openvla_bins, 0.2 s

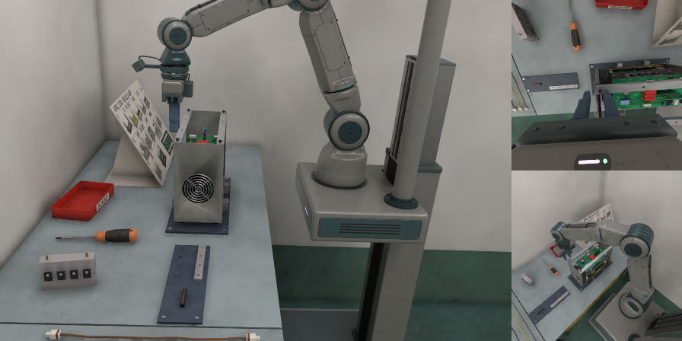R -205 -114 1170, -6 92 38, -4 -38 92, 23. Base. Camera 639, 6 -92 -38

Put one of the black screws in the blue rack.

131 130 134 129 129 127 54 128 128 128
